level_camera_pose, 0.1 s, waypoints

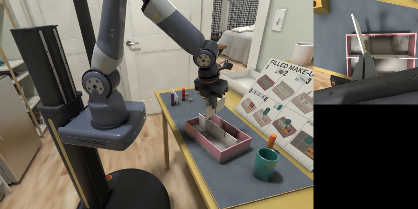R 201 341 597, 24 95 21, 66 0 -75, 2. Base. Camera 1278, -3 48 88, 100 7 0
R550585399524595521566500425002 B500500500

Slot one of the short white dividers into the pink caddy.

R552586381529595514547499412000
